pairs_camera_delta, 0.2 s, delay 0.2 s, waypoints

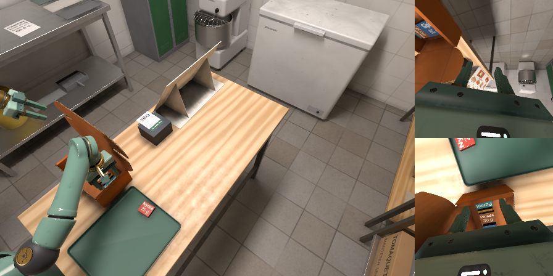R -377 157 854, -1 58 81, -58 66 -48, 67. L -691 -107 949, 57 25 78, -40 -74 54, 50. Base. Camera 911, 0 -59 -81

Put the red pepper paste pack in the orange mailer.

R: position x=+76 y=+58 z=-18 rotation rx=+0.0 ry=+0.2 rz=-0.1 grip=+17 | L: position x=+0 y=+0 z=+1 rotation rx=+0.0 ry=-0.3 rz=+0.0 | base forward=+0 left=+0 turn_left=+0.0
